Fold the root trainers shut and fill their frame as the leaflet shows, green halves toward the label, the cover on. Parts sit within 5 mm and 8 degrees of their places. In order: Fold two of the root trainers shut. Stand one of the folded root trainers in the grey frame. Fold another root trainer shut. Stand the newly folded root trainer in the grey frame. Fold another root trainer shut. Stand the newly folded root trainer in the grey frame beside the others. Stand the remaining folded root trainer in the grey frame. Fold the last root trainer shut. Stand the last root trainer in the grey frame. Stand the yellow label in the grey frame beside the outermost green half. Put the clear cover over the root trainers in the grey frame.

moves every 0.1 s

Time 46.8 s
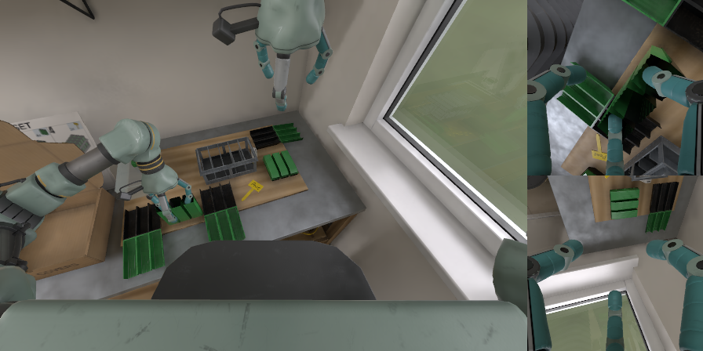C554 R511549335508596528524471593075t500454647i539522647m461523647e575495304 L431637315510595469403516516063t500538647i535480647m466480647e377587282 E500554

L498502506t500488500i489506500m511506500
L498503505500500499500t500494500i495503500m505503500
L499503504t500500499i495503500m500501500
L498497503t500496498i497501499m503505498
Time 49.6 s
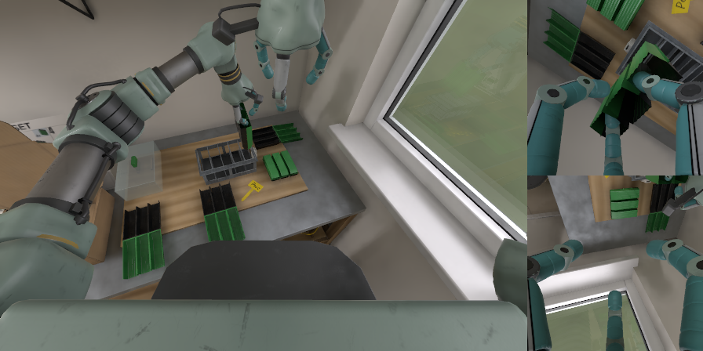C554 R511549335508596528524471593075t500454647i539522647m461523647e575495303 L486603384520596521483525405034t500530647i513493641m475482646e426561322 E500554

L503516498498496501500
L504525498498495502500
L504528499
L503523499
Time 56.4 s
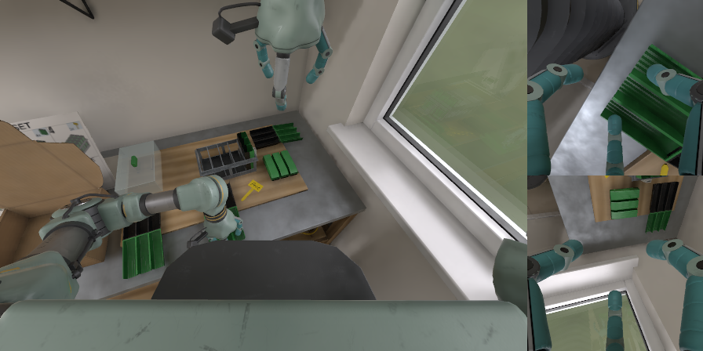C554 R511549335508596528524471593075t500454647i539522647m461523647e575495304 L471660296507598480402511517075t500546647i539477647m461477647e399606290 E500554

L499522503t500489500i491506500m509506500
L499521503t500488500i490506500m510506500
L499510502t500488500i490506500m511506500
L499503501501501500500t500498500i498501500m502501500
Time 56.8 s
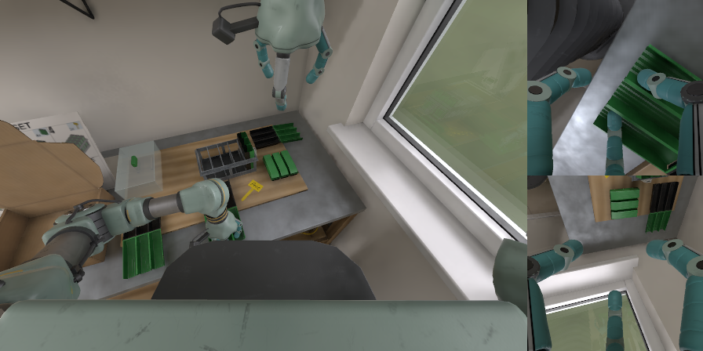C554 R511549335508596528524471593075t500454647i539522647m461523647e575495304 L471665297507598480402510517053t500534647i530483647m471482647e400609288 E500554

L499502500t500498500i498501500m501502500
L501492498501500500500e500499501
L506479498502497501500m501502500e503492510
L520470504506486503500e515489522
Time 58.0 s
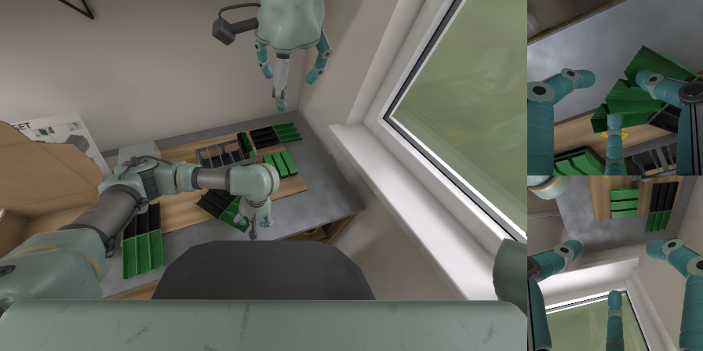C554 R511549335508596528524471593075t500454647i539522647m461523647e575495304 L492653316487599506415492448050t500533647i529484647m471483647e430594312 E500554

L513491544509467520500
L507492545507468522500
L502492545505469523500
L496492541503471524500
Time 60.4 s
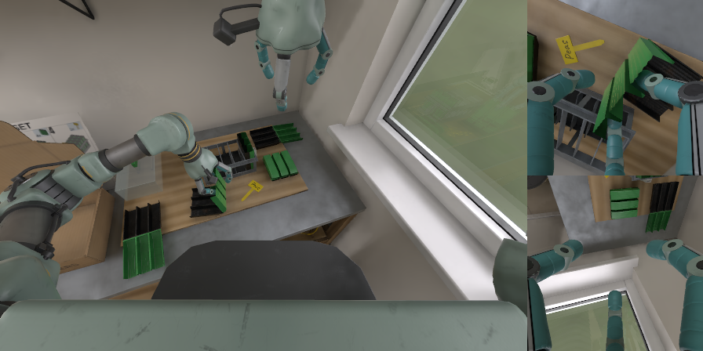C554 R511549335507596528524471593075t500454647i539522647m461523647e575496304 L462635337526596504466513407050t500533647i528484647m471483647e389587295 E500554

hold
hold
hold
L497496498500500505500m501500500
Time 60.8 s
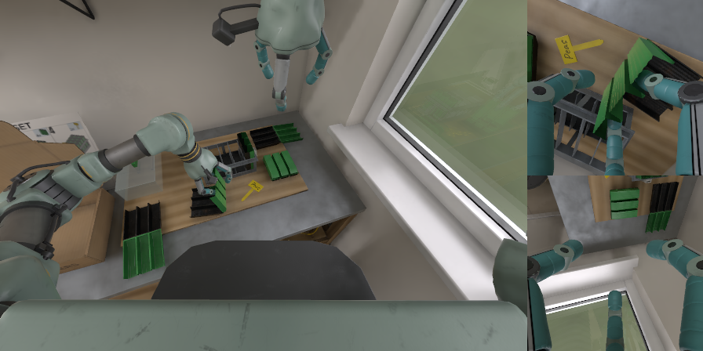C554 R511549335508596528524471593075t500454647i539522647m461523647e575495304 L462635337526596504466513407050t500533647i528484647m471483646e389587295 E500554

L492494498499500512500t500501500m500500501
L481490496497500523500t500502500i501499500m499499500
L469489494495499532500t500503500i503498500m497499500
L452496492494499537500t500504500i504498500m496498500
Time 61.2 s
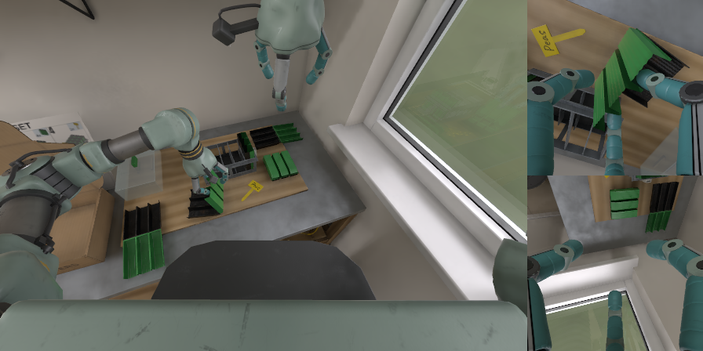C554 R511549335508596528524471593075t500454647i539522647m461523647e575495304 L456633336506600501465503407053t500535647i529483647m470482647e392580300 E500554

L439506490494500537500t500511500i510495500m490495500e505472514
L432520488495500533500i509495500m492496500e498489502
L433529488496500528500e494504494
L450537491497500519500e496517491
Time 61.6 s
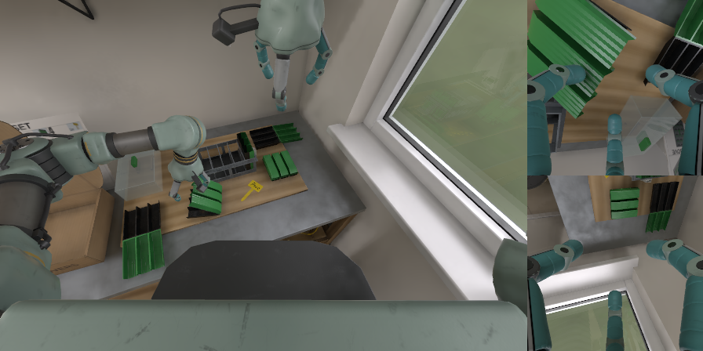C554 R511549335507596528524471593075t500454647i539522647m461523647e575495303 L434638333468595495468484407073t500545647i538478647m462478647e391573303 E500554

L470539494498500511500i501499500e500525491
L489533497
L499526498500500501500
L503521499
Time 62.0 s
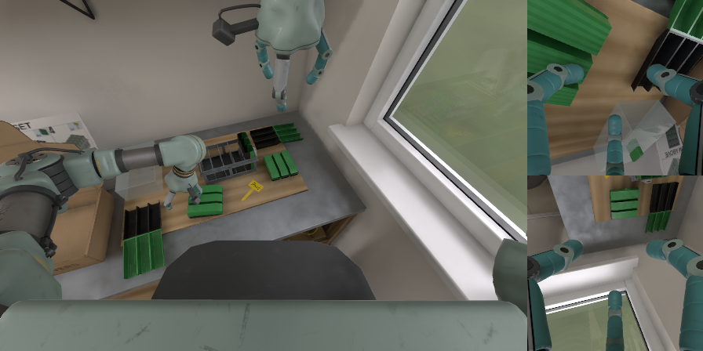C554 R511549335508596528524471593075t500454647i539522647m461523647e575495304 L426650331459591493469479407074t500546647i538478646m461477647e392580300 E500554

L502519499
L500503498500500501500
L499485498500500500500i508495503
L500481498501500488500i511493504
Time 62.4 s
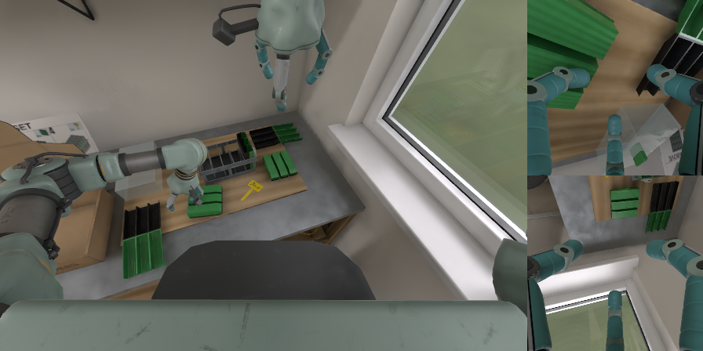C554 R511549335507596528524471593075t500454647i539522647m461523647e575496304 L426651332460591493469480407071t500546647i535479646m461477647e391582300 E500554

L503485499504500473500
L505493498506500463500i501500500e458514450
L505496498507500460500i498501499e459516445
L505497499507500459500i498502499
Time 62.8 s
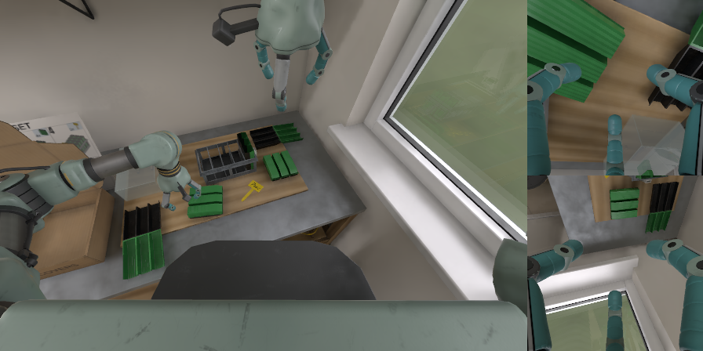C554 R511549335508596528524471593075t500454647i539522647m461523647e575495303 L429649331493600498465496406076t500546647i541476647m461477647e380583286 E500554

L505497501507500461500
L504498502506500469500
L504498502505500480500
L503498501503500490500
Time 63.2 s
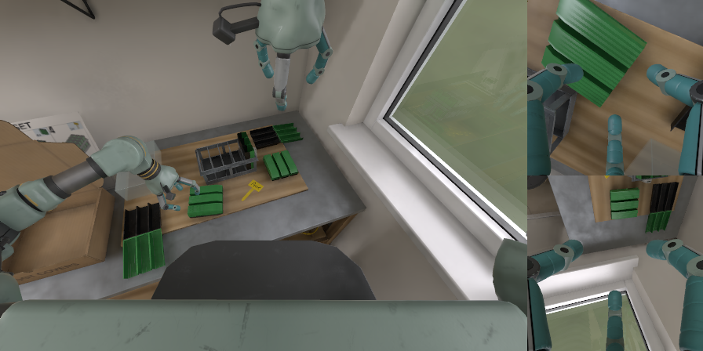C554 R511549335508596528524471593075t500454647i539522647m461523647e576495304 L431648332530595505467515407075t500546647i540477647m461477647e372585273 E500554

hold
hold
hold
hold
hold
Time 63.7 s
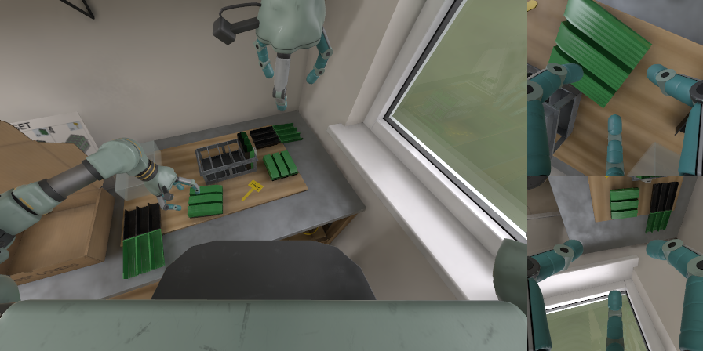C554 R511549335508596528524471593075t500454647i539522647m461523647e575495304 L431648332533594506468517407075t500546647i540477647m461477647e371585272 E500554

L500513500500501497500
L502526501500502494500
L511533503501503491500
L520530504502502489500
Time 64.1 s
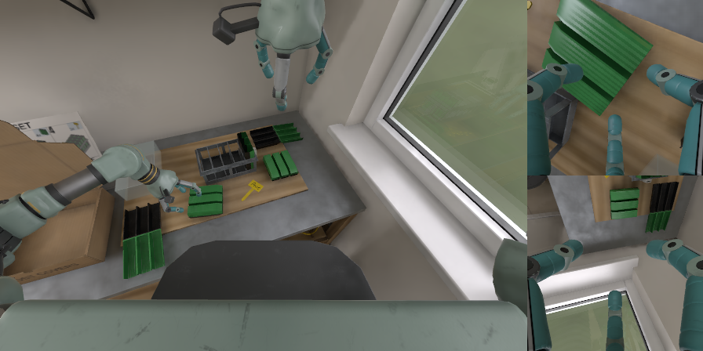C554 R511549335508596528524471593075t500454647i539522647m461523647e575495304 L432654333538592505467519407075t500546647i540477647m461477647e372589271 E500554

L521521503502501487500
L516512501502500487500
L511496500
L510481499501500497500
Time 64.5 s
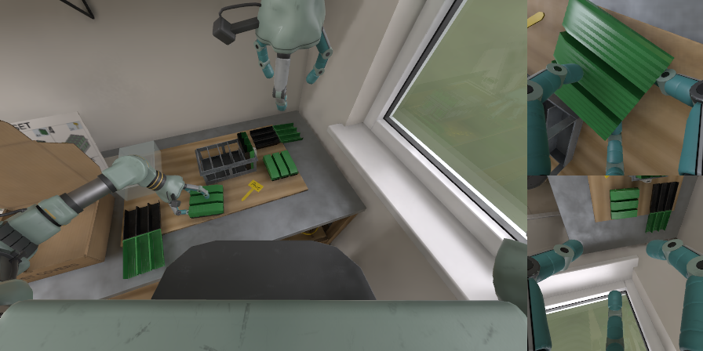C554 R511549335508596528524471593075t500454647i539522647m461523647e575495304 L438660334551586507469525408075t500546647i540477647m461477647e375595269 E500554

L516464501500500502500
L524453502499500506500
L535450504499500508500
L543453504499500509500
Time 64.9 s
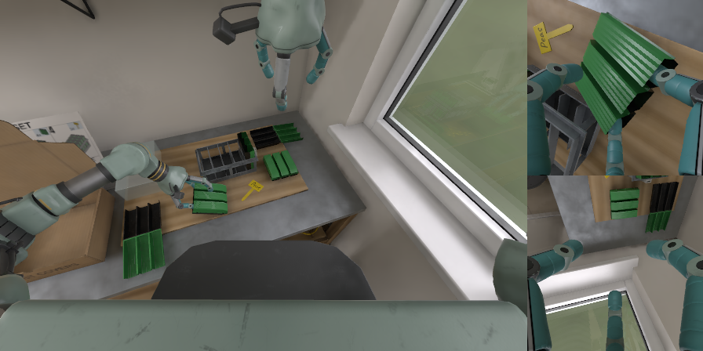C554 R511549335508596528524471593075t500454647i539522647m461523647e576495304 L445647335547588506468523408075t500546647i540477647m461477647e375590275 E500554

L552462505499500509500
L556470506499500509500
L558481506499500509500
L553490506499500508500e544501544
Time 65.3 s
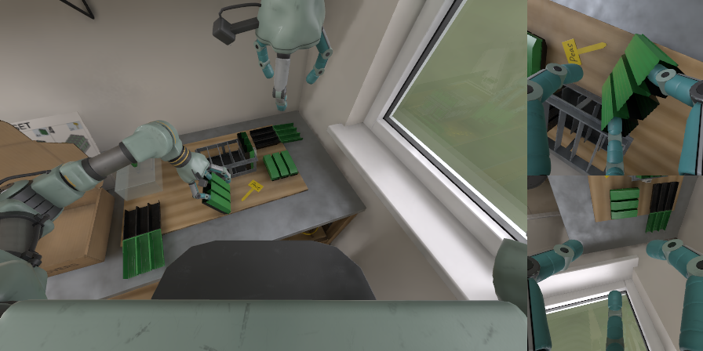C554 R511549335508596528524471593075t500454647i539522647m461523647e575495304 L462637337538592505466519408075t500546647i540477647m461477647e385587290 E500554

L540497504499500506500
L525500502
L512501500500500502500
hold
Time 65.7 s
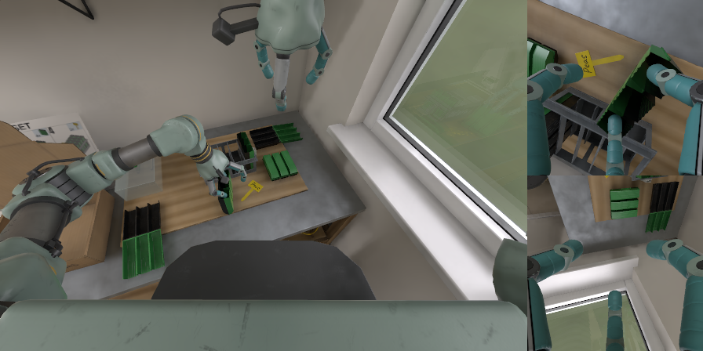C554 R511549335508596528524471593075t500454647i539522647m461523647e575495303 L472637338533594504465516408075t500546647i540477647m461477647e393588298 E500554

hold
hold
hold
hold
L498499498t500491500i492504500m507504500
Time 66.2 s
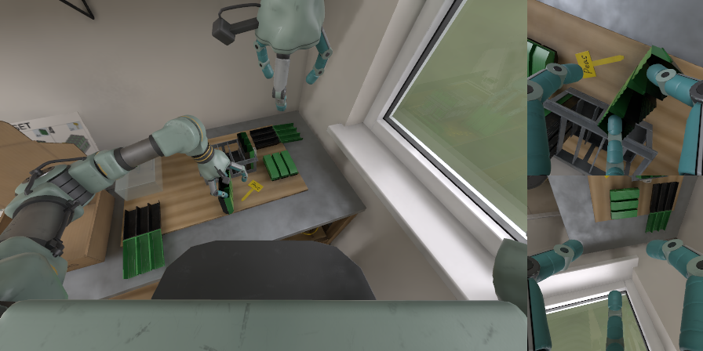C554 R511549335508596528524471593075t500454647i539522647m461523647e575495304 L472637339532595504465516408075t500546647i540477647m461477647e394588299 E500554

L496500498t500488500i489506500m510506500
L494501498t500487500i489506500m510506500
L493502498t500487500i489506500m511506500
L493503498t500497499i497502499m503502499
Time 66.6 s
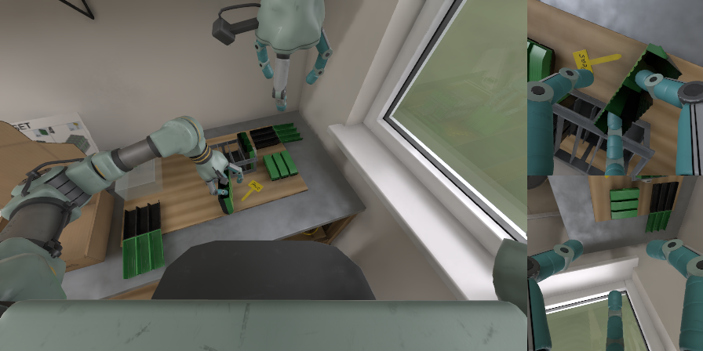C554 R511549335508596528524471593075t500454647i539522647m461523647e575495304 L470637338532594504465516408049t500532647i528484647m471483647e393588297 E500554

L494503498t500495498i494503498m507505498
L497498498t500492496i491505496m511509495
L499489499t500490497i489506496m512511495
L501468500t500489497i491506497m513512495
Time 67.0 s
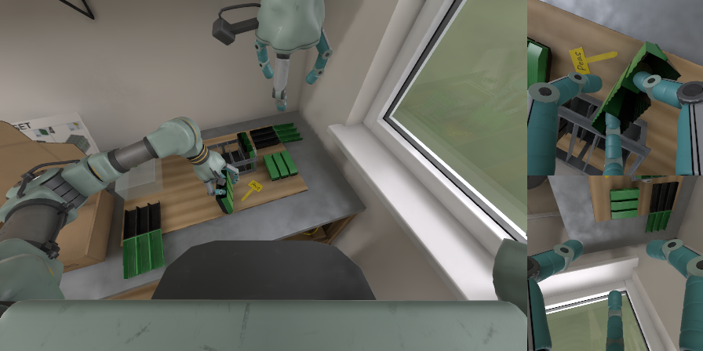C554 R511549335508596528524471593075t500454647i539522647m461523647e575495304 L469637338532595504465516408040t500530646i519489643m474482646e391587297 E500554

L501446501t500489497
L502427506i497501499m511513495
L503420513501498501500e506450523
L507425531503495502500
